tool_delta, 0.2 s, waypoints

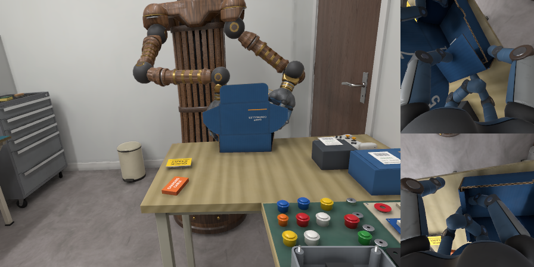R 70 393 1150, -4 100 0, 53 2 -85, 32, tips 0 -80 179, 17 0 178, 0 -28 107, -19 1 179. L 292 348 1126, -48 83 -29, -8 29 95, 30, tips 0 75 179, 56 -4 179, 0 25 114, -24 0 179. Base. Camera 440, -2 31 95, 100 8 0

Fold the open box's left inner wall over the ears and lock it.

R501499509499500500503t500500500i499499500m500504514r505505498 L500497494501515501499t500500500i495497499m500500501r503499499 B500500500
